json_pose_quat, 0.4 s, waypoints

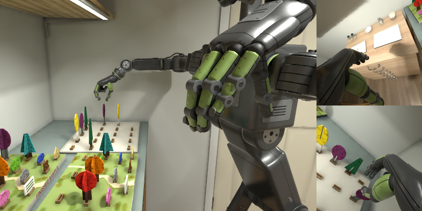R 375 -664 1014, 14 -2 -99, 97 -22 14, 26, tips 15 26 124, 24 68 125, 6 67 125, -10 40 66, -21 39 60. L 357 358 1204, 0 0 -100, -100 0 0, 96, tips 15 12 123, 21 -106 124, 4 -106 125, -13 -107 122, -28 -104 102. Base. Camera 553 587 1282, -36 -90 -24, -93 37 2
{"right": {"position": [0.375, -0.664, 1.014], "rotation": [0.053, 0.779, 0.623, 0.048], "gripper": 0.026, "thumb": [0.015, 0.026, 0.124], "index": [0.024, 0.068, 0.125], "middle": [0.006, 0.067, 0.125], "ring": [-0.010, 0.040, 0.066], "little": [-0.021, 0.039, 0.060]}, "left": {"position": [0.357, 0.358, 1.204], "rotation": [0.000, -0.707, 0.707, 0.001], "gripper": 0.096, "thumb": [0.015, 0.012, 0.123], "index": [0.021, -0.106, 0.124], "middle": [0.004, -0.106, 0.125], "ring": [-0.013, -0.107, 0.122], "little": [-0.028, -0.104, 0.102]}, "base": [0.000, 0.000, 0.000]}

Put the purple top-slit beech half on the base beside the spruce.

{"right": {"position": [0.364, -0.714, 0.998], "rotation": [0.053, 0.806, 0.588, 0.044], "gripper": 0.027, "thumb": [0.015, 0.025, 0.124], "index": [0.024, 0.067, 0.126], "middle": [0.007, 0.068, 0.125], "ring": [-0.010, 0.041, 0.066], "little": [-0.021, 0.039, 0.059]}, "left": {"position": [0.358, 0.359, 1.204]}, "base": [0.000, 0.000, 0.001]}
